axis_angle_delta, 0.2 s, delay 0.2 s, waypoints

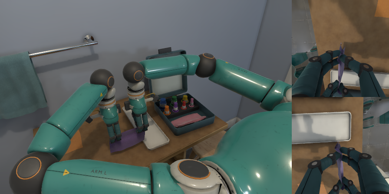R 447 156 97, -4 1 -100, -99 15 4, 0, tips 0 -7 144, 12 6 145, -12 7 145. L 462 261 97, -3 1 -100, 99 -15 -4, 0, tips 0 6 143, 12 -7 145, -12 -6 145. Camera -40 427 593, 71 -45 -54, -56 -83 -5

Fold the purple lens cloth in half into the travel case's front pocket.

right position: -0.6 -4.4 2.0; rotation: 0.11 0.98 -0.18 2.8; thumb: 0.0 0.3 -0.1; index: 0.0 -0.2 -0.1; middle: 0.0 -0.3 -0.1
left position: -0.6 -4.4 2.0; rotation: -0.15 -0.95 0.27 2.0; gripper: 0.0; thumb: 0.0 -0.3 -0.1; index: 0.0 0.1 0.0; middle: 0.0 0.3 -0.1
